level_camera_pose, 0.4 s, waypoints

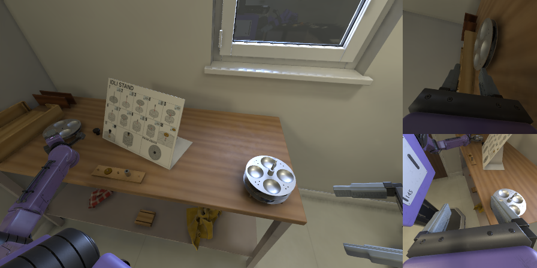R 267 321 132, -76 56 33, 32 -12 94, 94. L -668 523 573, -70 13 70, 9 99 -8, 44. Base. Head 27 41. Camera 1413, 0 66 75, 100 0 0
R567580283424556533532488594094 L333631393430513570509599492044 B500500500 E500500

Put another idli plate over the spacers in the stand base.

L329632394428510569507600494044
